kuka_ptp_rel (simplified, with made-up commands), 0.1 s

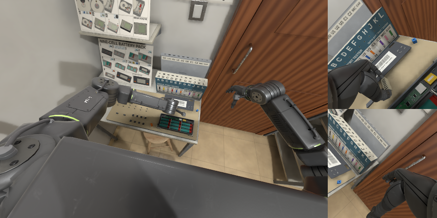R joints 28 52 -32 112 41 -71 30, 527 -264 215, 0 0 -100, 99 14 0, 81, tips 13 -10 103, 18 89 104, 3 89 105, -11 90 102, -24 88 86. L joints 63 21 -108 91 23 -61 92, 492 21 48, -3 1 -100, -99 11 3, 18, tips 13 -17 104, 13 -60 105, 6 -36 54, -8 -34 49, -18 -33 44. Torso joints 842. Base. Head 12 60. Camera 119 13 696, 49 11 -87, 21 -98 0

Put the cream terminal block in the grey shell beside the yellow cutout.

L: PTP_REL {A1 1.71, A2 -3.28, A3 -0.11, A4 -5.32, A5 12.50, A6 0.66, A7 -13.84}
L: GRIP(3.0)
